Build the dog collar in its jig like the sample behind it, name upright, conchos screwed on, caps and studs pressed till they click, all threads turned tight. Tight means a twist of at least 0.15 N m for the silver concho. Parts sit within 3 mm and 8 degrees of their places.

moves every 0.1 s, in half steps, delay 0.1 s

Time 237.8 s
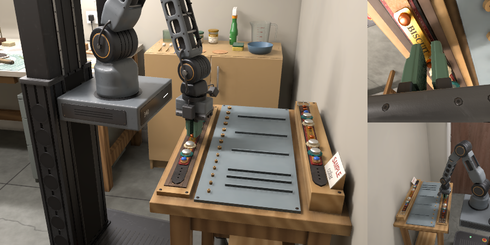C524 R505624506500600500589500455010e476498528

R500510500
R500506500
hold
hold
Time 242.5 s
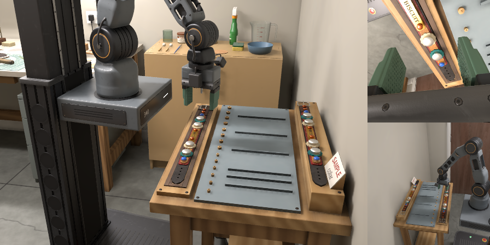C524 R510600503500600500589500455072e461490539

hold
hold
hold
hold
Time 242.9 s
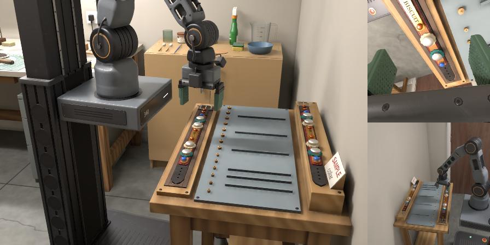C524 R510600503500600500589500455094e461490538

hold
hold
hold
hold
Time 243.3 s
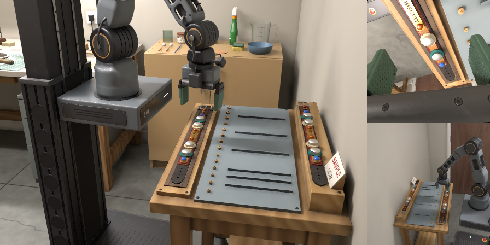C524 R510600503500600500589500455094e461490538

hold
hold
hold
hold
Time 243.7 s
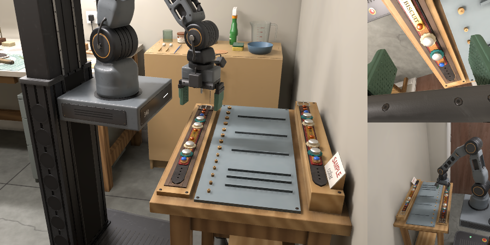C524 R510600503500600500589500455094e461490538

done
